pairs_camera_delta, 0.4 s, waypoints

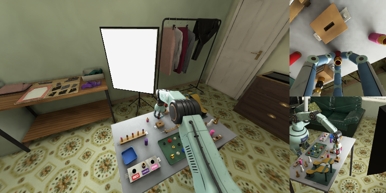R 130 183 893, 0 81 59, -75 -39 53, 17, tips 0 -16 146, 14 8 146, -15 8 146. Base. Camera 709, 0 -81 -59

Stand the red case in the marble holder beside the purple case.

position x=-6 y=-18 z=-31 grip=-15 thumb thumb_x=+0 thumb_y=+7 thumb_z=-3 index index_x=-9 index_y=-5 index_z=-5 middle middle_x=+9 middle_y=-5 middle_z=-5 | base forward=+0 left=+0 turn_left=+0.0
